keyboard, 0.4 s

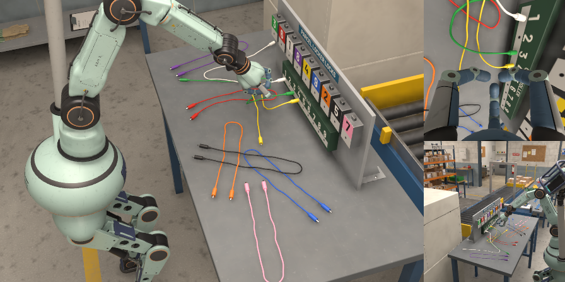R 121 1117 1377, 52 83 19, 85 -48 -19, 16, tips 0 -16 133, 14 8 133, -14 8 133. Base. Camera 2088, -4 70 72, 100 6 0

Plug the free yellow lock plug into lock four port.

> a8 f6 s20 k22 q22
